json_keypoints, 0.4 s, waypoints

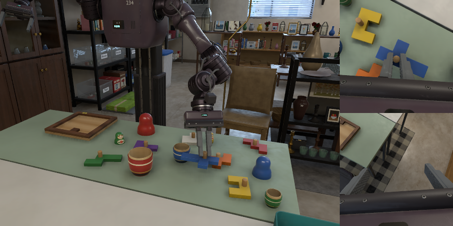R 302 -510 391, 64 22 -73, 54 -81 23, 110. L 581 514 69, 45 22 -87, 43 -90 0, 13. Base. Camera 1236 663 446, -87 -34 -36, -37 93 0
{"right": {"points": [225.0, -536.6, 478.9, 267.3, -457.2, 376.2, 337.1, -562.9, 405.6]}, "left": {"points": [526.5, 488.4, 172.9, 587.6, 499.6, 68.9, 573.7, 529.1, 69.1]}, "base": [0.0, 0.0, 0.000]}

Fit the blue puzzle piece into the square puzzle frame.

{"right": {"points": [224.9, -536.3, 479.0, 267.4, -457.0, 376.4, 337.1, -562.6, 405.9]}, "left": {"points": [525.5, 485.2, 199.0, 584.0, 500.9, 94.9, 575.7, 519.4, 95.0]}, "base": [-0.1, -0.1, 0.000]}
